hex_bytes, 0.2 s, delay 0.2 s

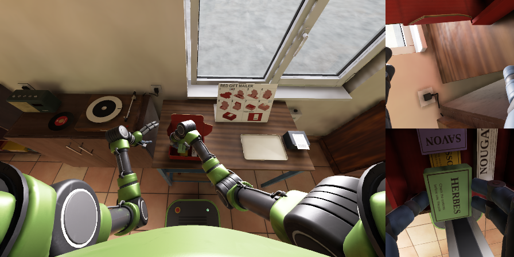R -71 832 378, 14 99 -1, 99 -14 -6, 45, tips 0 -31 145, 12 31 146, -12 31 146. L -247 752 433, 58 53 62, -36 85 -39, 126, tips 0 75 145, 12 -74 147, -12 -74 147. Base. Head 0 58. Camera 946, 0 85 53, 100 0 0

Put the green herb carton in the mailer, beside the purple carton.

80C7DB953800800800C3A800800800800800800800800800800800800800800800000800800800800800800800800800800800800800800
